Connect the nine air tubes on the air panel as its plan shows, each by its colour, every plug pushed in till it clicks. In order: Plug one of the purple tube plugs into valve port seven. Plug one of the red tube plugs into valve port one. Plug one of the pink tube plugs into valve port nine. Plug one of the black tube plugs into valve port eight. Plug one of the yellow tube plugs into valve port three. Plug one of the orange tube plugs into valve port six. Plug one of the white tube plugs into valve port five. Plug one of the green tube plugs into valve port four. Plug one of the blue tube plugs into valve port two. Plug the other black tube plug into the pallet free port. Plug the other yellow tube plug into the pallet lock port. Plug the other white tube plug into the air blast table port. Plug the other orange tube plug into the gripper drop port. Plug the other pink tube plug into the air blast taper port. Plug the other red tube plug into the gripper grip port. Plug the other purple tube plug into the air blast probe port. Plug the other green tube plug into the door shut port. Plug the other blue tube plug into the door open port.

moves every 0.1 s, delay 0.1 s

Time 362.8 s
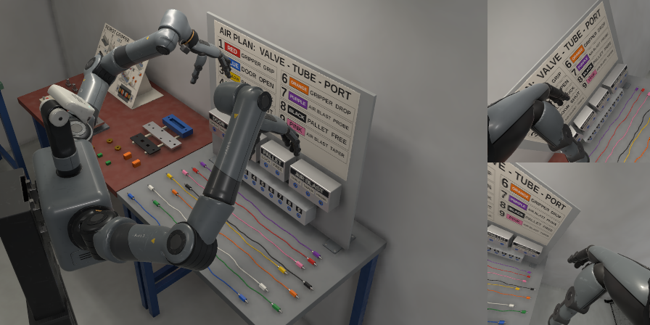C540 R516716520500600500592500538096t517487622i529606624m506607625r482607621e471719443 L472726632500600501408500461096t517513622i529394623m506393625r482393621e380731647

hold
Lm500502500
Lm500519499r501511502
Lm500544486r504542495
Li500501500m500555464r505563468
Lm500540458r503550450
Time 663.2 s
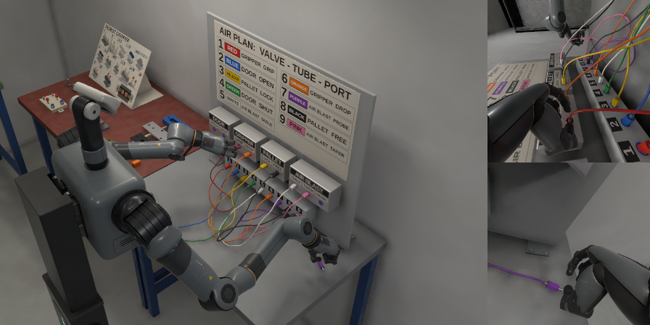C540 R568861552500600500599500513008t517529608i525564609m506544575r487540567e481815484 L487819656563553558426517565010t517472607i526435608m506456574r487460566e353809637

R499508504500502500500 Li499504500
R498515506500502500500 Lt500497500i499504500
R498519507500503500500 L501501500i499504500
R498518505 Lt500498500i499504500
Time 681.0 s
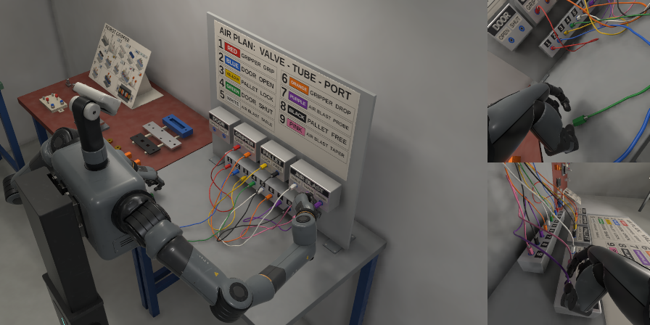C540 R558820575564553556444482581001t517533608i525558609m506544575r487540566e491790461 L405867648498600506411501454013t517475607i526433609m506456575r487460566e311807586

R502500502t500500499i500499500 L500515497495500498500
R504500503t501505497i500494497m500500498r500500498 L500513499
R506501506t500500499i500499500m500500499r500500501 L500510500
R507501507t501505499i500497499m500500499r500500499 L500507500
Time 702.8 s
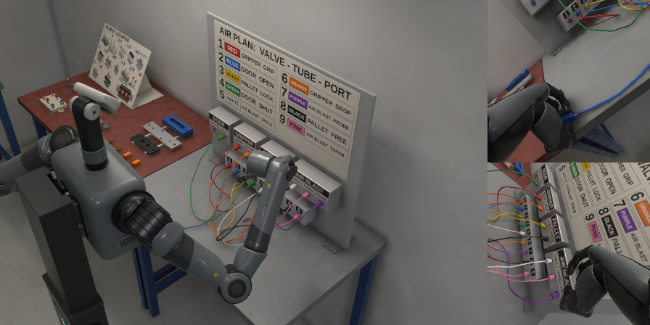C540 R535790573547588501518489598009t517529608i526564609m506544575r487540567e491806486 L382874651500600501424500436004t517469607i525441609m506456575r487460567e301793580

Lt501498499i500502498e497495506
L498502499t501497499i500504499m500500497r500500497e492484519
Lt500497500m500500497r500500497e490477528
Lm500500497r500500497e492476530
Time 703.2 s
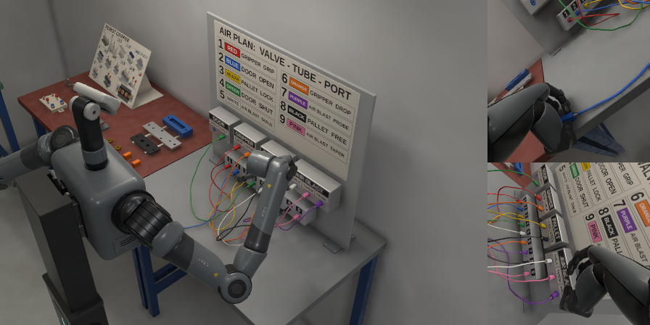C540 R535790573547588501518489598009t517529608i526564609m506544575r487540567e491806486 L382874651500600501424500435003t517468606i525441608m506456571r487460563e299790584

L498502499e495478529
Lm500500497r500500497e497479527
Le499480526
Le501482525
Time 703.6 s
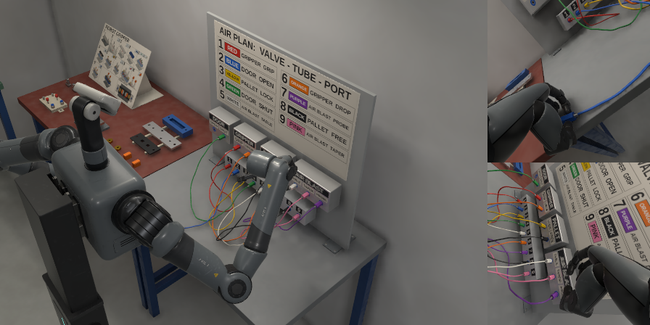C540 R535790573547588501518489598009t517529608i526564609m506544575r487540567e491806486 L382874651500600501424500435003t517468606i525441608m506456567r487460559e297778599

L498503499499500500500t501497499m500500497r500499498e503483525
Le504484523
Le505484522
L497503499500500501500m500499498r500499499e505485520
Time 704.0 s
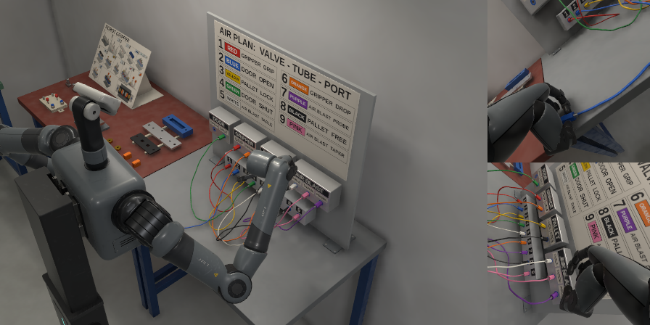C540 R535790573547588501518489598009t517529608i526564609m506544575r487540567e491806486 L382874651500600501424501435003t517468606i525441608m506456565r487459558e298772607

Le504491513
L498503499502500502500
L498503499508500504500
L499502498515500507500
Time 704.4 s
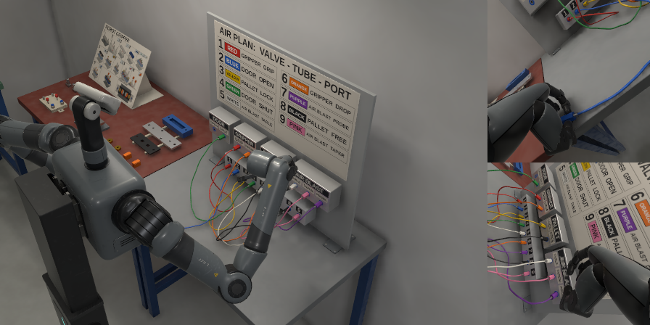C540 R535790573547588501518489598009t517529608i526564609m506544575r487540567e491806486 L382874651498600504424501435003t517468606i525441607m506455563r487458557e299768613

L499503498520500510500
L499503498523500511500e500527484
L499504498524500511500
L500504499524499511500
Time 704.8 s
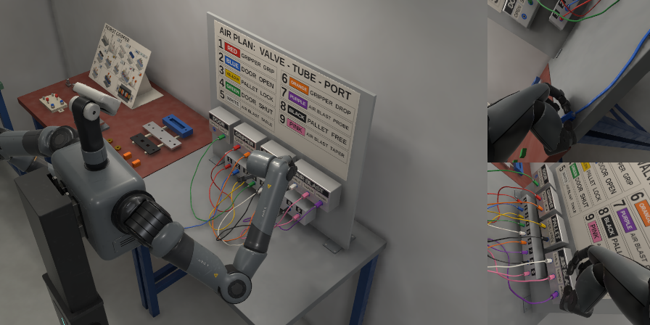C540 R535790573547588501518489598009t517529608i526564609m506544575r487540567e491806486 L381873651485593534423511437002t517467606i525442607m506455563r486458557e298776607

L500505499524499511500
L499506500524500511500e511532487
L499506500519500509500e510525492
L499506501513500507500e508518494
